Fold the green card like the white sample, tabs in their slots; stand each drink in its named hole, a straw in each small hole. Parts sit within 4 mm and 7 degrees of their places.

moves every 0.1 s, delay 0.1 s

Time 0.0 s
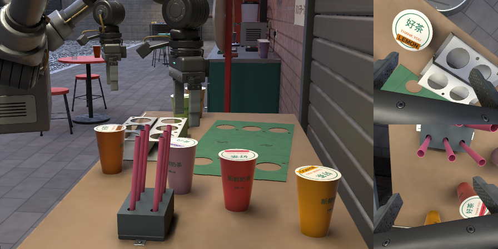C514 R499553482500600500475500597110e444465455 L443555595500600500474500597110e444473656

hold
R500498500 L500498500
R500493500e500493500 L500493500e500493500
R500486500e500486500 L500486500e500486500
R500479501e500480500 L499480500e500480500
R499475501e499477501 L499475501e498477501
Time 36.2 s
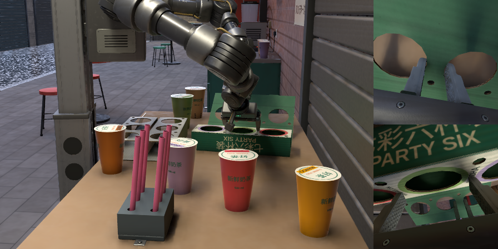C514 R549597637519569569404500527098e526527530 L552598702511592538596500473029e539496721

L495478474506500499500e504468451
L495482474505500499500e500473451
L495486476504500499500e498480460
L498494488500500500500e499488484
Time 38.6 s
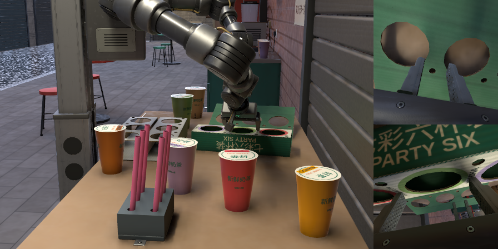C514 R549597637519569569404500527098e526527530 L553600703507597521596499473035e537493733

L505485513
L513481522495499502500
L521481530487500505500
L528483536478500507500
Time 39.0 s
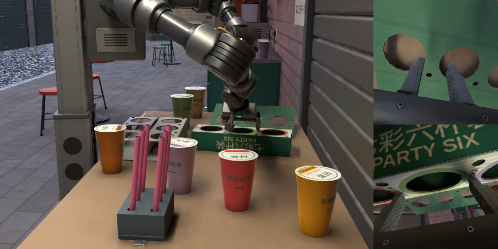C514 R549597637519569570404500527098e526527530 L556594709505598519597500474035e536489738

L532485538473500508500
L534486538471500507500
L531486533474500506500
L525489526479500505500
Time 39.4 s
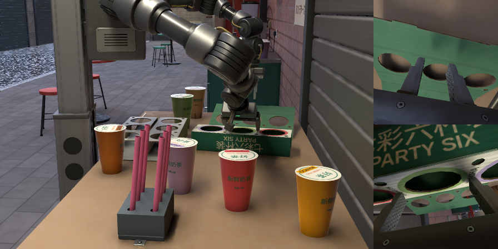C514 R549597637519569569404500527098e526527530 L569587725493598479596501474035e525488762

L518492518485500504500
L510497510491500502500
L505499504
hold
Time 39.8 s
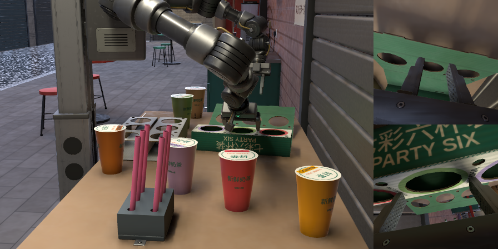C514 R549597637519569569404500527098e526527530 L574584730490593465596500473035e525489762

hold
hold
hold
hold
L502501499
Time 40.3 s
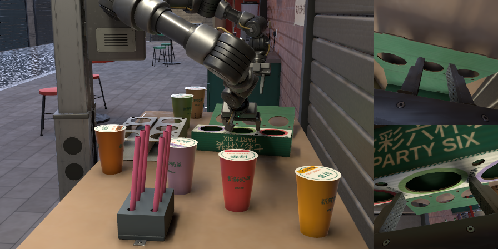C514 R549597637519569569404500527098e526527530 L574584730490593465596500474035e525490762

hold
L502501499
hold
hold
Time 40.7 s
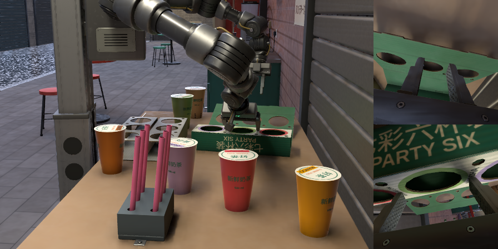C514 R549597637519569569404500527098e526527530 L575584730490593465596500474035e525490762

L502512504499500501500
L502524508498500501500
L503536511496500501500
L503538510495500501500
